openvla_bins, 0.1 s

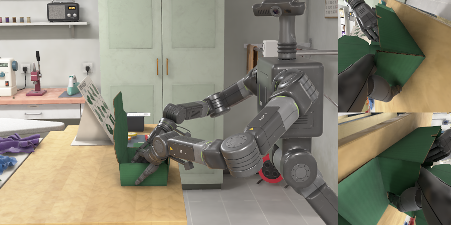R -101 183 2042, -72 66 21, 8 38 -92, 0, tips 14 42 123, 22 57 125, 4 53 124, -13 49 121, -27 53 109. L -103 228 1815, -58 78 24, -2 28 -96, 4, tips 14 -36 124, 20 -54 123, 4 -55 124, -12 -57 122, -27 -58 109. Base. Camera 581, -1 -98 -19

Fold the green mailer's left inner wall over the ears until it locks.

128 128 128 128 128 128 0 128 128 128 128 128 128 128 128 128 128 128 128 128 128 128 128 128 128 128 128 128 0 126 140 133 128 123 130 128 125 129 128 126 129 128 126 128 128 128 128
